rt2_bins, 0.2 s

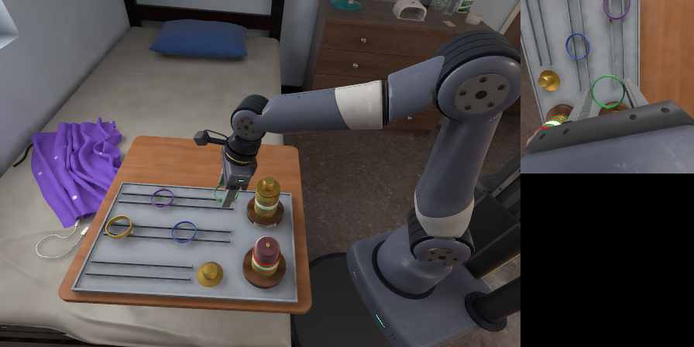R 470 -259 105, 25 -6 -97, -15 -99 2, 59. Base. Camera 566 165 644, -27 -62 -74, -94 33 7

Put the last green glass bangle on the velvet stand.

0 120 157 142 128 128 141 132 128 128 128
